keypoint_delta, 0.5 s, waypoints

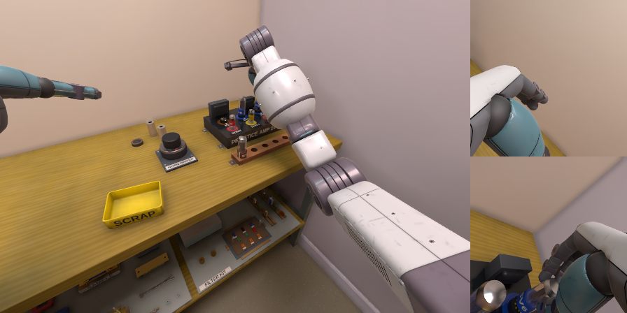R 103 280 795, 24 95 19, 5 -21 98, 19, tips 21 37 153, 34 77 154, 9 76 154. L -331 118 356, 17 34 92, 98 5 -20, 119, tips 21 13 152, 30 -130 154, 6 -130 154. Base. Head -14 38. Camera 416, 0 61 79, 100 0 0

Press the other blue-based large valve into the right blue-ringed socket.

R501503499499498515498504486t503521493i498488496m499492497 L499500500 B500500500
